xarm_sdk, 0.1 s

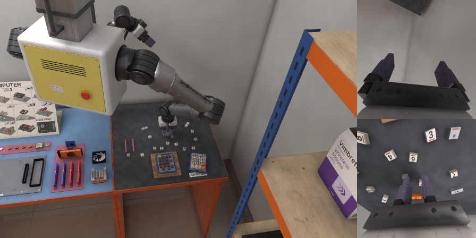R 308 -276 49, 0 0 -100, -40 92 0, 25. L 456 -118 517, 42 -53 -74, 78 62 -1, 94. Base. Camera -838 -524 1298, 71 12 -70, 23 -97 7
right.set_servo_cartesian([307.7, -275.5, 48.6, 180.0, -0.1, -156.4])
right.set_gripper_position(226)
left.set_servo_cartesian([455.9, -117.9, 516.9, -179.3, 42.5, 129.0])
left.set_gripper_position(850)
base.move(0.0, 0.0, 0.0)

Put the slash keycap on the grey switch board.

right.set_servo_cartesian([321.0, -299.0, 38.6, 179.9, 0.0, -156.6])
left.set_servo_cartesian([455.9, -117.8, 516.8, -179.3, 42.5, 129.0])
base.move(-0.1, 0.2, 0.0)
